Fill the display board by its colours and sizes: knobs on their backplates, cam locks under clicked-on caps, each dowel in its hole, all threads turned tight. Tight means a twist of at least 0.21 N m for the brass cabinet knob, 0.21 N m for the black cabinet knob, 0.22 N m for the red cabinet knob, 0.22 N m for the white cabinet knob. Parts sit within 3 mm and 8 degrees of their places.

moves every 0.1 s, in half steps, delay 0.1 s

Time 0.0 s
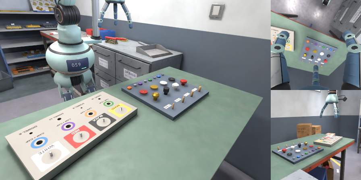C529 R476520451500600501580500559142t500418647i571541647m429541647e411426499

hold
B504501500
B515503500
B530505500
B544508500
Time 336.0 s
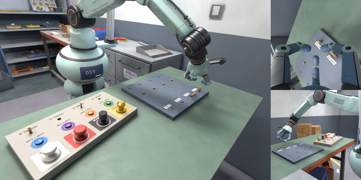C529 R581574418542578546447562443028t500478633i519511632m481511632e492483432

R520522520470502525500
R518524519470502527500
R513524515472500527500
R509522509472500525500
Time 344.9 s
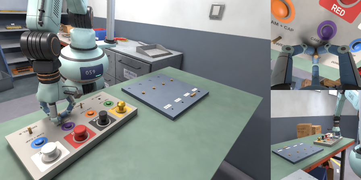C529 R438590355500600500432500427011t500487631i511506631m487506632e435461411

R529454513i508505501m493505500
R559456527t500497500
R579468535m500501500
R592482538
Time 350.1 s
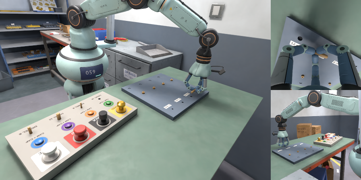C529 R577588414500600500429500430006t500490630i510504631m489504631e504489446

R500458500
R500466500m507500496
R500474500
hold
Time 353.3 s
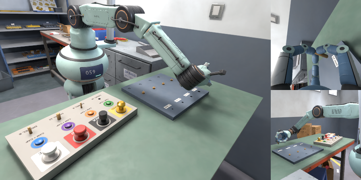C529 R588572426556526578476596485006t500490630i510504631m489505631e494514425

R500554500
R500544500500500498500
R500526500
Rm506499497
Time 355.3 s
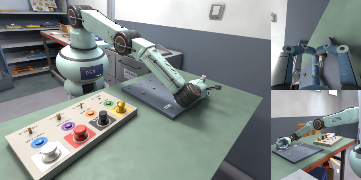C529 R588587425557520579481597489006t500490630i510504631m489505631e492537426

Rt500498500i502501500m498501500
Rt500495500i504502500m496502500
Rt500490501i509506500m491506500
Rt500491502i509506501
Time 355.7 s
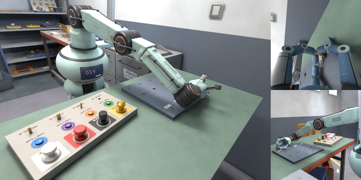C529 R588587425557520579481597489010t500488630i512505631m487506631e492537426

Rt500493502i506505501m495504501
hold
hold
hold
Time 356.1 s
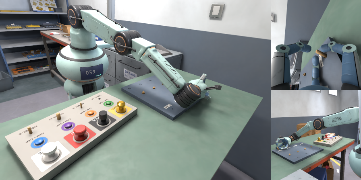C529 R588587425557520579481597489028t500478632i520510632m480511632e492537426

Ri500501501
hold
Ri500502501
R500498500
hold
R498498500
R498498498
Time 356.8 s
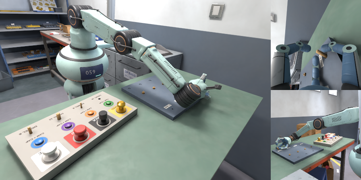C529 R588586425557520579481597489030t500477632i520512633m480511632e492536426

R497496494
R495498492i500499499
R491498489
R486496483
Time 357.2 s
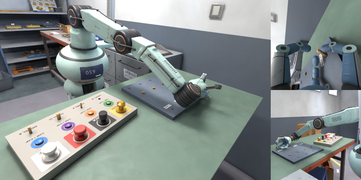C529 R587586424557520579481597489030t500477632i520512633m480511632e492535426

R484494479
R482488477
R482478476
R484462477
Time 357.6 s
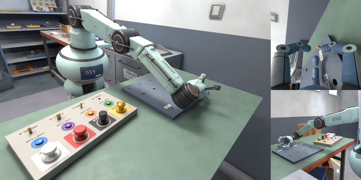C529 R584584420557520579481598489029t500477632i520511632m480511632e490534423

R488448483
R495452494491500509500
R502474504474500520500
R507490509462498527500
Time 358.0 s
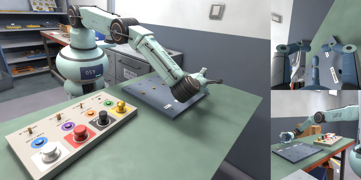C529 R582575416557524579478597487029t500477632i520511632m480511632e490521420

R507498511458500530500
R507502511457500532500
R507504511457500532500
R507508511458500530500
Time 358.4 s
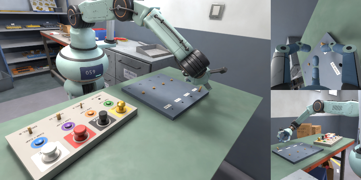C529 R583575418548557567459582460029t500477632i520511632m480511632e493499426

R509508511458500530500
R509510511457500532500
R509514513458500530500
R509516513456500530500
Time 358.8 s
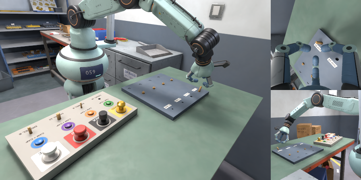C529 R584578420532584544443554438029t500477632i520511632m480511632e497489435

R509518513457500532500
R509518513459500532500
R509520513458500530500
R507516509466500523500
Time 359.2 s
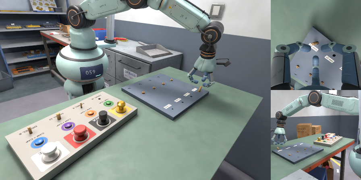C529 R585582422510598515435518426029t500477632i520511632m480511632e504490446

hold
hold
hold
hold
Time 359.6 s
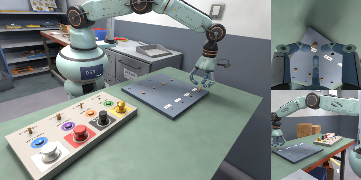C529 R586584423500600500434500425029t500477632i520511632m480511632e508494451

R505506506
R507514509
R507522505
R502526502
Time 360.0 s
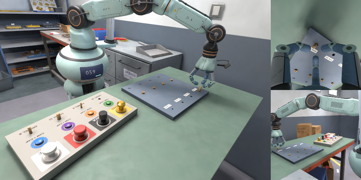C529 R586586424500600500434500425029t500477632i520511632m480511632e508496452

R498522498
R498516498
hold
hold
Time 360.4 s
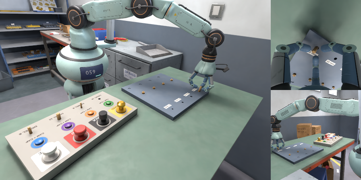C529 R586590424500600500434500425029t500477632i520511632m480511632e509499451

R500500500
hold
Rt500505500i496498500m504498500
R496500498
R494500497m504498500
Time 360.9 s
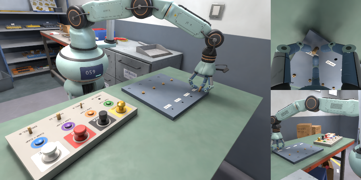C529 R586591424500600500434500425025t500480632i518511632m482510632e509499451

Rt500503500i496498500m504498500
R500500498t500503500i496498500m504498500
Rt500503500i496498500m504498500
Rt500504500i496497500m504498500
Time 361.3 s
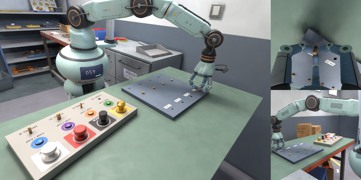C529 R586591423500600500434500425015t500484632i513508632m486508632e509498451

Rt500504500i496497500m504498500
Rt500504500i496497500m504498500
Rt500504500i496498500m504498500
Rt500503497i495497496m505497496
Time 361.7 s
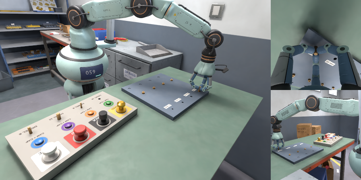C529 R586591423500600500434500425007t500488633i510506633m490506633e509498451

R500494500t500512490i484491484m516490484
R500488500t500519483i475486472m525486472
R500482500t500520482i474485470m526485470
R500478500t500520483
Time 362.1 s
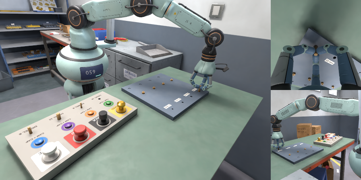C529 R586589423500600500434500425004t500490631i509505631m491505631e509497451

R496468500
R486460497
R453462488
R418470477
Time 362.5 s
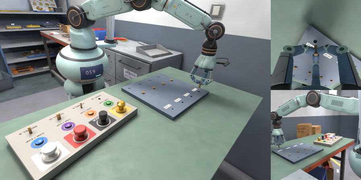C529 R583582423500600500434501425004t500490631i509505631m491505631e507491451

R399476473
R395482473
R393488471500500502500
R395492471
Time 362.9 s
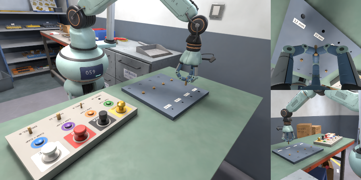C529 R561577416501600500434501425004t500490631i509505631m491505631e496470448

R393494473
R393496473
R395498473
R393498471
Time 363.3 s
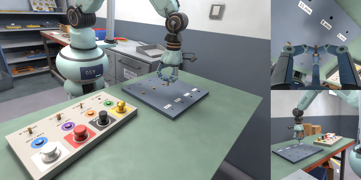C529 R538576410501600500434501425004t500490631i509505631m491505631e483456445

R395498471
R393500471
R395502471
R397504473
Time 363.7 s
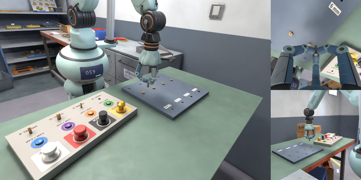C529 R514575404501600500434501425004t500490631i509505631m491505631e471448442

R395504473
R395506471
R393508471
R395508471
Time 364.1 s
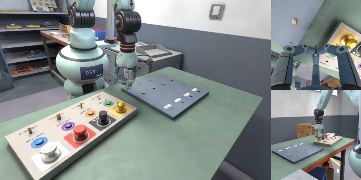C529 R491577397501600500434501425004t500490631i509505631m491505631e461444439

R399512473
R401516475
R424518481
R451520486
